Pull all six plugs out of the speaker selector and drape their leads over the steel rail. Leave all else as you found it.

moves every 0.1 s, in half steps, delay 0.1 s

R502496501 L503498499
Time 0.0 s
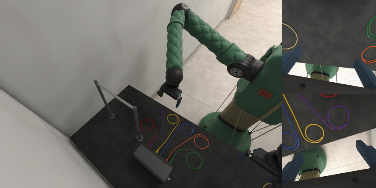C552 R536673371500600500429500570110e563590492 L614669275500600500429500570110e721631210

B497504498
B489513494
R509494500 B479525488
L513492502 B471535483
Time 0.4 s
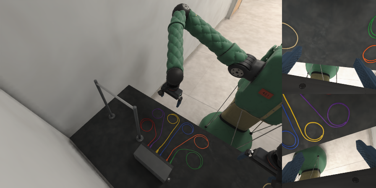C552 R539674373501600500430501571110e566590493 L616670276501600500430501571110e722631210

B467541480
B466543480
B470537482
B477528486
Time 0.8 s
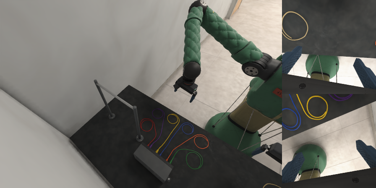C552 R562672380500600500434500575110e592590499 L633668279500600500434500575110e734631208

B487516493
hold
hold
R501498503
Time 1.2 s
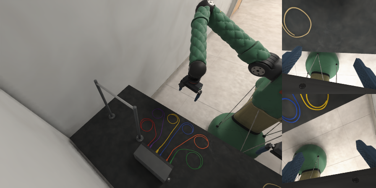C552 R567673382500600500435500576110e604590500 L637669280500600500435500576110e737631207

hold
hold
hold
hold
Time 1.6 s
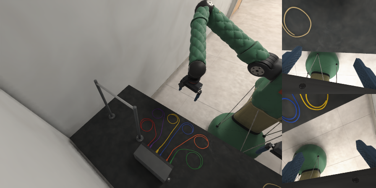C552 R568673382500600500435500576110e604590501 L637669280500600500435500576110e738631207

hold
hold
hold
R495502474496498505460
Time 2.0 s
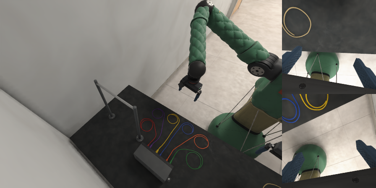C552 R567673382500600500435500576110e604590501 L637669280500600500435500576110e738631207

R486508445490496509460
R476514415485494516460
R469518399482494519460
R467518390479494520460
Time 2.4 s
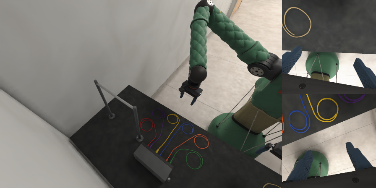C552 R563676370493599493433501574059e601587493 L637669280500600500435500576110e738631207

R465518384478494522479
R466518385478492522500
R466518387477492521500
R466516387477492521500
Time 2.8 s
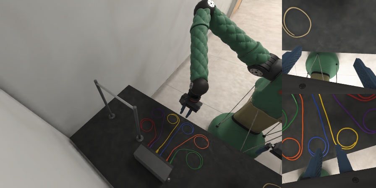C552 R555681346480596478429501570028e594582476 L637669280500600500435500576110e738631207

R466516385477492521500
R468516386478492522500
R468516386478492522500e458528406
R469514390479494520500e452550420
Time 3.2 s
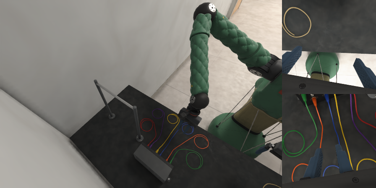C552 R548685323468588463425501566028e589580457 L637669280500600500435500576110e738631207

R469514399480494518500e457548425
R477508422483494515500
R486504445487496512500
R494498472
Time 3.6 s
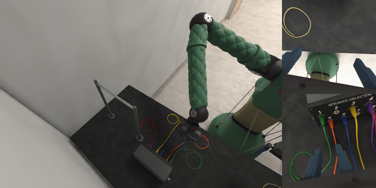C552 R542688304461579452422500563028e582587444 L637669280500600500435500576110e738630207

hold
hold
hold
hold
R503498499
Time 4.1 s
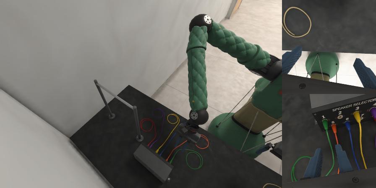C552 R541688302460577450422500563028e581588441 L637669280500600500435500576110e738630207

R504496500
R504494500
R504494500
hold
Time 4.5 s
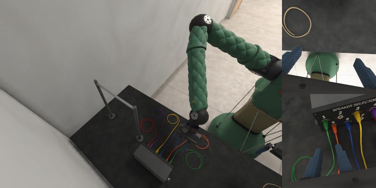C552 R541688302460577450422500563028e581588441 L637669280500600500435500576110e738630207

hold
R489502485
R476506469
R469510459
R467510459
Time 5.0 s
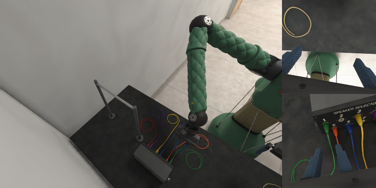C552 R539689298460577450422500563028e580588437 L637669280500600500435500576110e738630207

R468512461
R475514466
R481518473
R484518476
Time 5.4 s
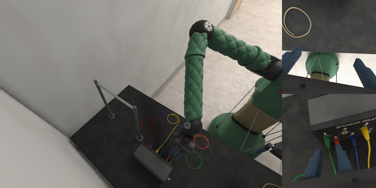C552 R532693291460577450422500563028e579590428 L637669280500600500435500576110e738630207

R490516483
R494508489499500502500
R498504495
hold
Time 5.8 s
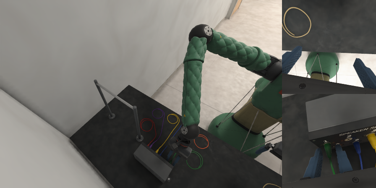C552 R529697287460577450422500563028e578593423 L637669280500600500435500576110e738630207

R503498499
R503496499500500500472
hold
R502496501
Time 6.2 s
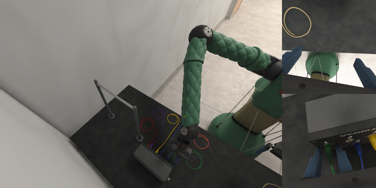C552 R528697286460577450422500563027e577593422 L637669280500600500435500576110e738630207

hold
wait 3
R507496505
R509496510
R513496516
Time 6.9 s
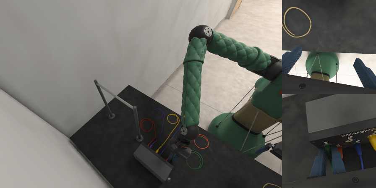C552 R528697286460577450422500563012e577593423 L637669280500600500435500576110e738630207

R518496520
R521496523
R520498521
R514500514
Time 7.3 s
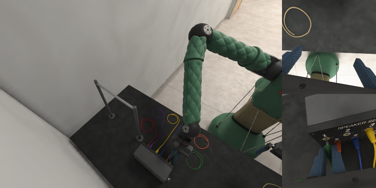C552 R531697290459577450422500563012e578592426 L637669280500600500435500576110e738630207

hold
hold
hold
hold
